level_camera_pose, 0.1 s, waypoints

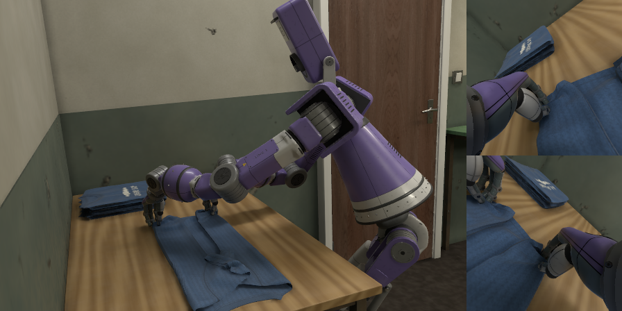R -120 544 1496, -1 100 0, -62 -1 79, 2, tips 17 41 122, 21 59 125, 4 59 124, -13 55 122. L -316 542 1418, -1 100 0, 52 1 -85, 0, tips 17 -43 122, 20 -58 125, 4 -58 125, -13 -54 122. Base. Camera 1361, -1 21 98, 100 7 0
R470636624499600500438499579002t500500500i500500500m500500500r500500500 L421636604499600500552501415000t500500500i500500500m500500500r500500500 B500500500

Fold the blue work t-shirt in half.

R470637624500600500437499578000t500513495i500488496m500495498r500499500 L421636605499600500553500415000t500488495i499511496m500506498r500501500
